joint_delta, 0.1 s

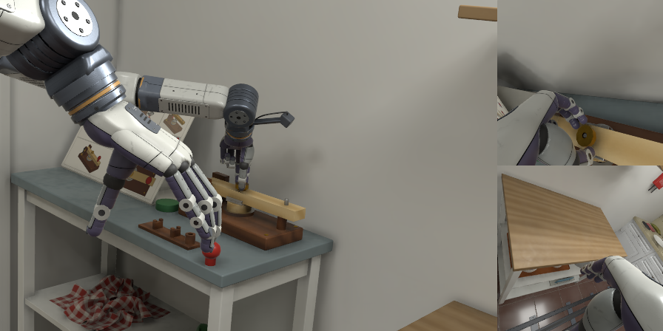R joints -31 119 30 128 -109 52 -112, 489 -282 1161, 0 0 -100, 100 0 0, 96, tips 15 -12 123, 21 106 124, 4 106 125, -13 107 122, -28 104 102. L joints 56 52 -54 63 32 -91 96, 600 577 984, 1 0 -100, 0 -100 0, 34, tips 15 -22 124, 24 -71 125, 6 -72 125, -10 -40 64, -22 -40 56. Torso joints 812. Base. Camera 562 -963 1409, 3 97 -24, 100 -1 8

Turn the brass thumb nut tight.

R501499500500500500500500 L557402518329465401621501t500500500i500501500m500500500r500500502l500500502 B500500500
